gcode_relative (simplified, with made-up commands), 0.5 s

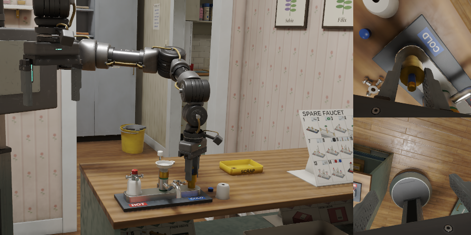R 599 -157 397, 0 0 -100, 0 -100 0, 110. L 547 413 79, 0 1 -100, 15 -99 -1, 32. Base. Camera 1433 -717 550, -64 75 -19, 76 65 4

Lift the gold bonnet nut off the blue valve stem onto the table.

T2 G91 G1 X0.0 Y0.1 Z32.7 A0.0 B0.0 C0.2 S23.3
